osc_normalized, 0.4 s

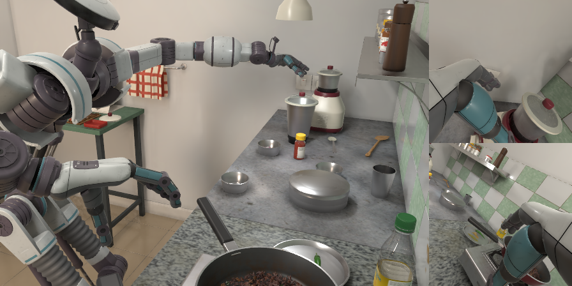R 402 -503 1136, 43 18 -88, 81 34 47, 119, tips 21 -14 152, 30 130 154, 6 130 155. L 852 813 1170, 83 -22 -51, -26 -96 -1, 119, tips 22 14 152, 30 -125 155, 5 -130 155. Base. Camera 596 -1102 1523, -8 93 -36, 100 10 1

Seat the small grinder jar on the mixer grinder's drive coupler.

done
